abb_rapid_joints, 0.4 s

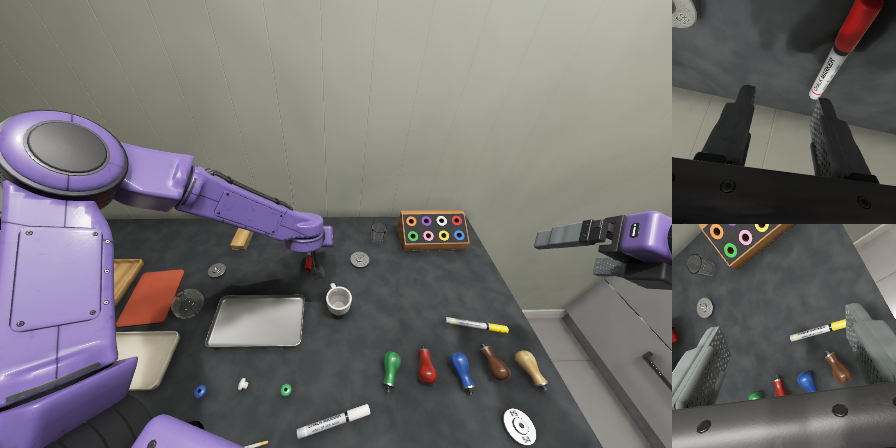R joints 151 79 58 124 77 86 26, 475 -265 1120, 54 25 -80, 0 -95 -30, 94. L joints 135 28 28 114 53 45 -83, 581 202 898, 61 7 -79, -22 97 -9, 46. Torso joints 700. Base. Head 16 43. Camera 130 23 1421, 70 20 -69, 28 -96 0
T_ROB_R: MoveAbsJ [151.1,79.0,57.7,124.0,77.1,86.4,25.9], vmax, fine, tool0;
T_ROB_R: g_MoveTo 94.0;
T_ROB_L: MoveAbsJ [134.6,27.9,27.9,114.1,52.7,45.2,-82.5], vmax, fine, tool0;
T_ROB_L: g_MoveTo 46.0;
Set_torso [700.1];
Set_base [0.0,0.0,0.0];
Set_head [16.3,43.5];

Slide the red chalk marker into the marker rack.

T_ROB_R: MoveAbsJ [151.1,78.9,57.7,124.0,77.1,86.5,25.9], vmax, fine, tool0;
T_ROB_L: MoveAbsJ [130.8,37.8,34.8,114.2,58.4,58.6,-102.9], vmax, fine, tool0;
Set_base [0.1,0.0,0.0];
